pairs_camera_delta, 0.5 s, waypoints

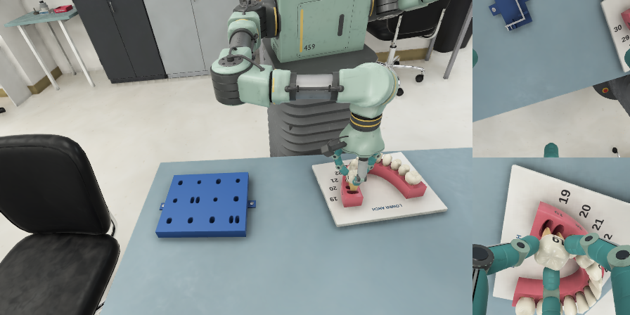R 291 40 691, 14 74 65, 14 -67 73, 29, tips 0 -21 146, 19 12 146, -20 11 147. L 635 -115 522, 13 74 66, -99 16 1, 142, tips 0 82 147, 71 -41 147, -71 -41 147. Base. Camera 628, -13 -75 -65

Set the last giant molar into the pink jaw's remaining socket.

R: position x=+3 y=+17 z=+16 rotation rx=-0.1 ry=-0.5 rz=+1.0 grip=-15 thumb thumb_x=+0 thumb_y=+10 thumb_z=-4 index index_x=-13 index_y=-7 index_z=-6 middle middle_x=+13 middle_y=-8 middle_z=-6 | L: position x=+0 y=+0 z=+0 rotation rx=-0.1 ry=+0.0 rz=+0.0 | base forward=+0 left=+0 turn_left=+0.0
